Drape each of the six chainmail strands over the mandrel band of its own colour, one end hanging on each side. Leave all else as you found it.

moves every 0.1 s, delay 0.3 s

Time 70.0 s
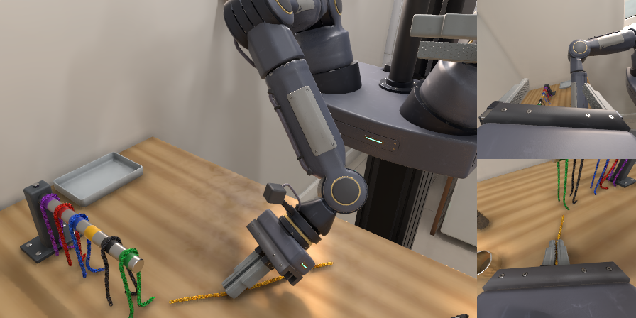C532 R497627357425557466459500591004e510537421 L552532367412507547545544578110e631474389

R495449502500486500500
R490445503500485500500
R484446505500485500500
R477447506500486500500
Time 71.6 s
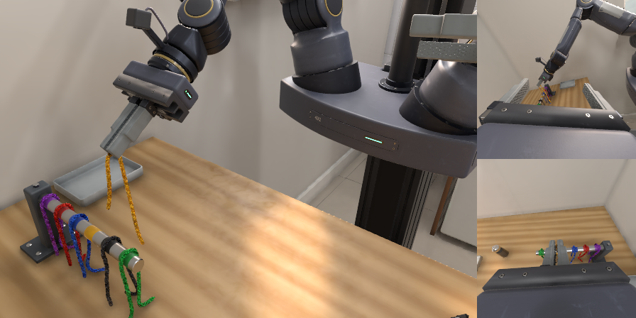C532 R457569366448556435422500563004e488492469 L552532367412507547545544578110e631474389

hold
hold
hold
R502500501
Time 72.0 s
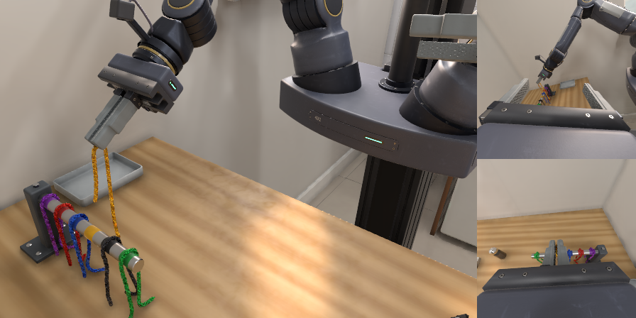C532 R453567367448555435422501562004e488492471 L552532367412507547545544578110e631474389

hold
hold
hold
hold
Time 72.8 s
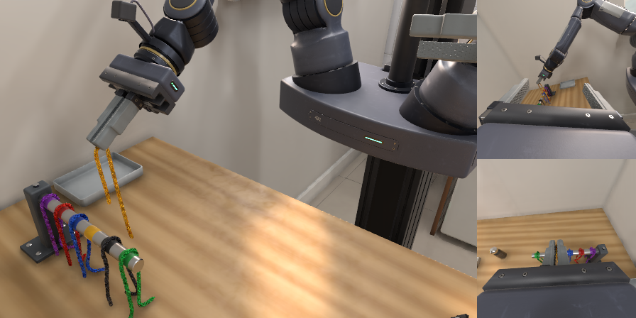C532 R454567367448555435422501562004e488492471 L552532367412507547545544578110e631474389

R481501477
R482507479498500501500
R485514483499500502500
R491523490
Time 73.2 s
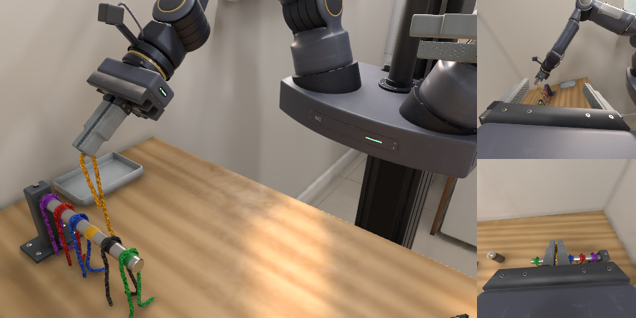C532 R448568360448555434422500562004e487496465 L552532367412507547545544578110e631474389

R496529495
R500532500499500500500
R500531502
R501529503
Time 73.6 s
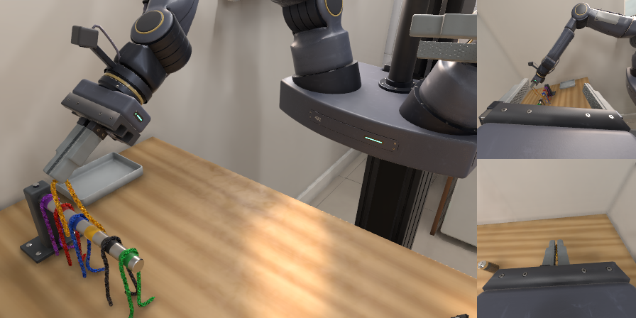C532 R443574354447554434422499562004e485502459 L552532367412507547545544578110e631474389

R501524502
R501519501
R500514501
R500507501
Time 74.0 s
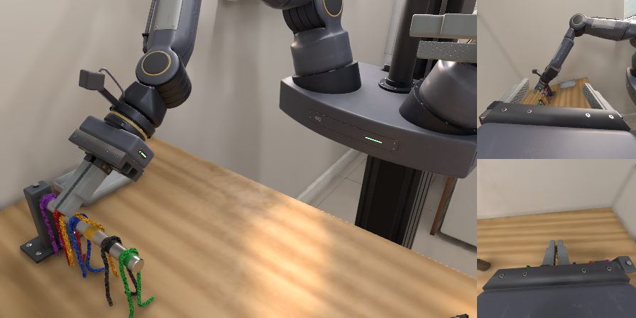C532 R443588354447553434422500562004e479513457 L552532367412507547545544578110e631474389

hold
hold
hold
hold
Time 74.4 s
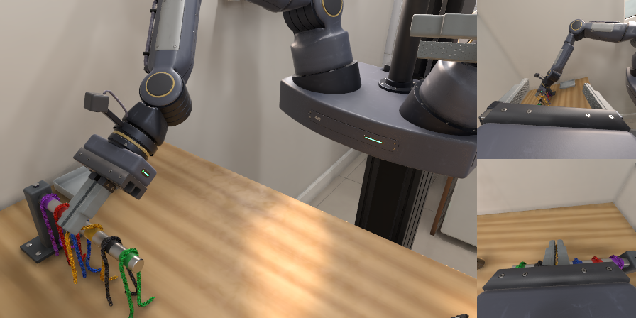C532 R443593353447553434422500562004e478516456 L552532367412507547545544578110e631474389

hold
R500498502
hold
R500499501
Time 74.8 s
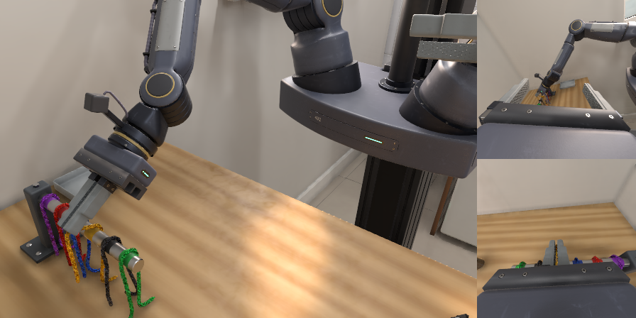C532 R443593354447553434422500562004e478516456 L552532367412507547545544578110e631474389

hold
hold
hold
R500499502500500500540
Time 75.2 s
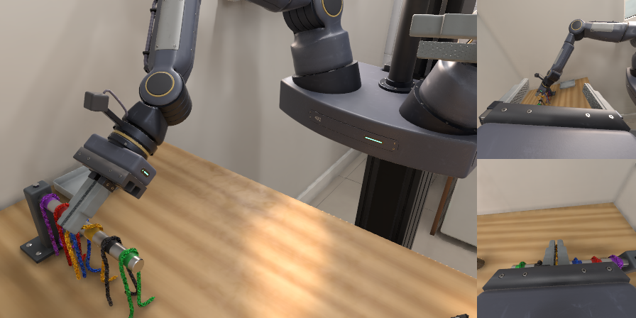C532 R443593354447553434422500562004e478516456 L552532367412507547545544578110e631474389

R500499501500500500540
R500499501500500500540
R501499501500500500540
R501499501500500500540
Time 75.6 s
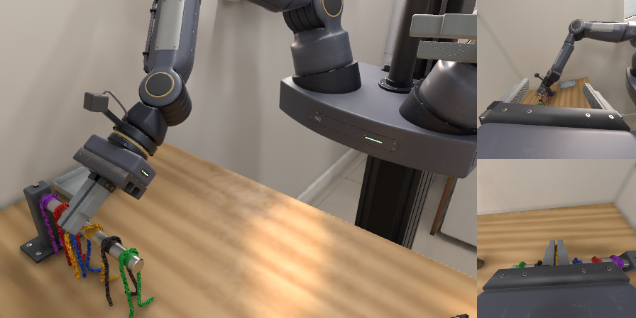C532 R443593354447553434422500562004e478516456 L552532367412507547545544578110e631474389

R501499501500500500540
R500499501500500500540
R500499501500500500540
R500499501499500500540
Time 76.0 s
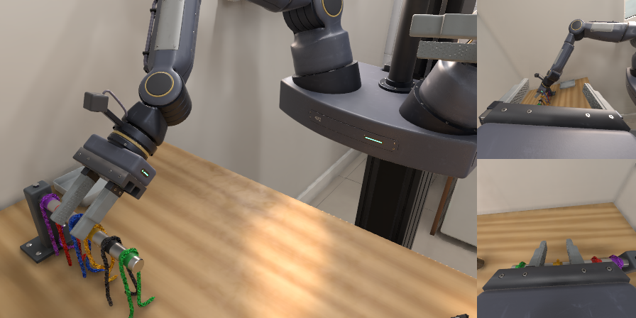C532 R443593354447553434422500562044e478516456 L552532367412507547545544578110e631474389

R501499501499500500530
R501499502500500500500
hold
R500499501
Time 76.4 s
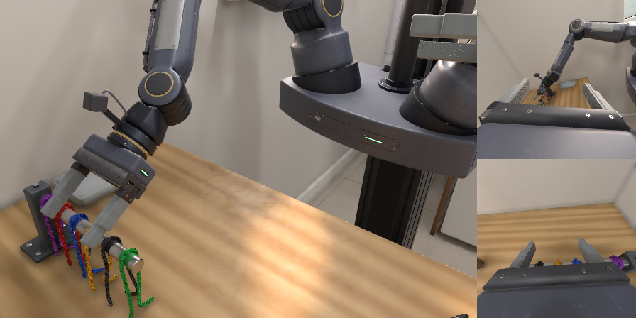C532 R443593354447553434422500562101e478516457 L552532367412507547545544578110e631474389

hold
R500499501
hold
R502496504
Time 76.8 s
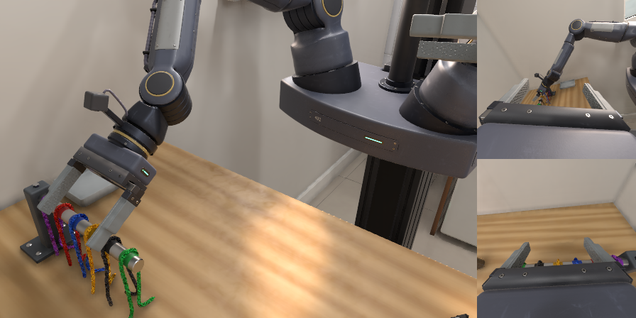C532 R443593354447553434422500562110e478516456 L552532367412507547545544578110e631474389

R508492511
R515487519501500499500
R521486529
R525487536502500499500
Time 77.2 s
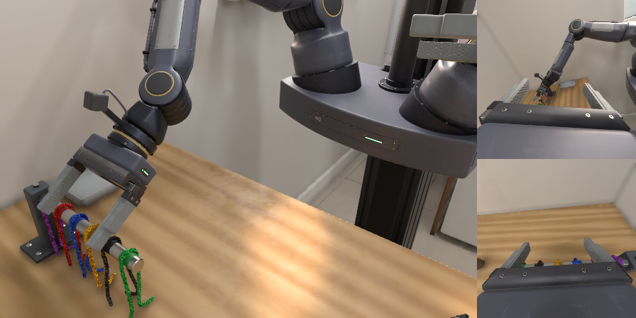C532 R444592354447553434422500562110e478514458 L552532367412507547545544578110e631474389

R527491540502500499500
R528492540502500498500
R527494539502501498500e507478521
R525494536
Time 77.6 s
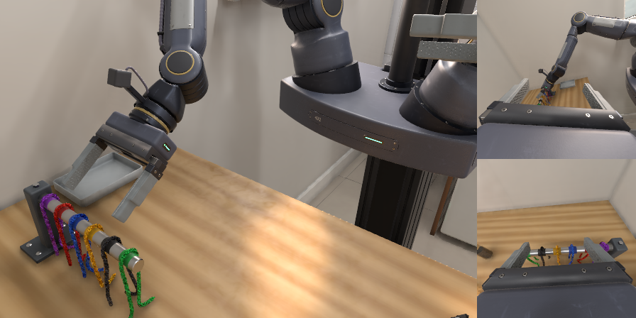C532 R452587366448555435422500562110e479504467 L552532367412507547545544578110e631474389

R521496530502500499500
R515497522
R508498511
hold
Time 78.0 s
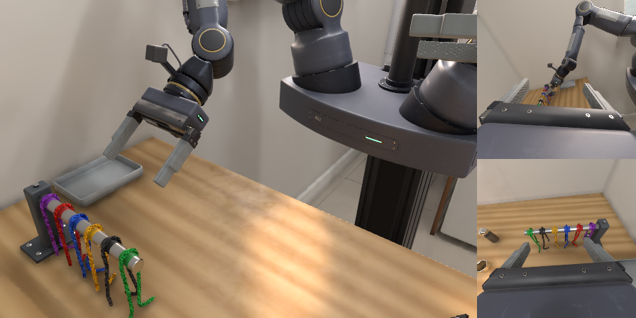C532 R463584382449557436422500563110e481497476 L552532367412507547545544578110e631474389

hold
hold
hold
hold
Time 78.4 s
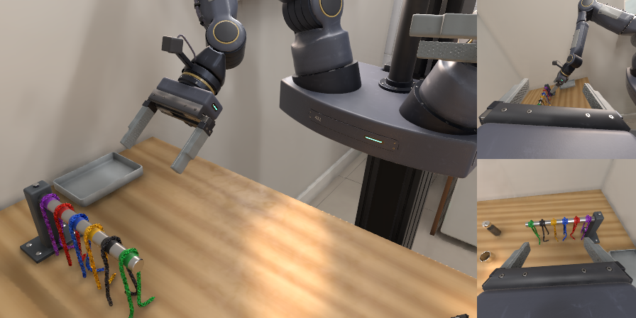C532 R466584385449559437422500562110e482495477 L552532367412507547545544578110e631474389

hold
hold
hold
hold
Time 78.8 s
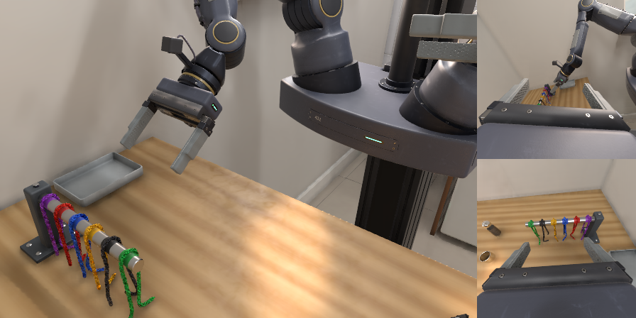C532 R466584385449559437422500562110e482495477 L552532367412507547545544578110e631474389

hold
hold
hold
hold
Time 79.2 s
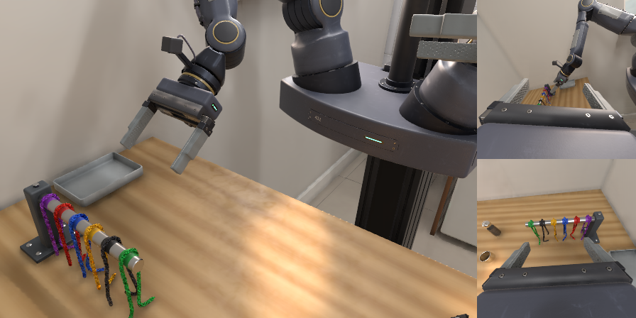C532 R466584385449559437422500562110e482495477 L552532367412507547545544578110e631474389

done
